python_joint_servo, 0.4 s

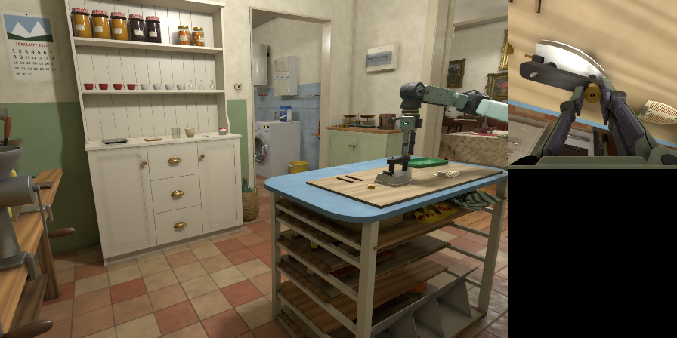R joints 49 104 -79 101 -74 97 67, 716 27 919, 0 0 -100, -23 -97 0, 25. Torso joints 596. Base. Camera 698 1400 1129, 47 -86 -22, -88 -48 -3
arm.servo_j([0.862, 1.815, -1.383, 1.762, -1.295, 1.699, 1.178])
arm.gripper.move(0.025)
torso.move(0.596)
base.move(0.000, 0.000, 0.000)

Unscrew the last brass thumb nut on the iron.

arm.servo_j([0.854, 1.780, -1.359, 1.760, -1.320, 1.731, 0.220])
arm.gripper.move(0.017)
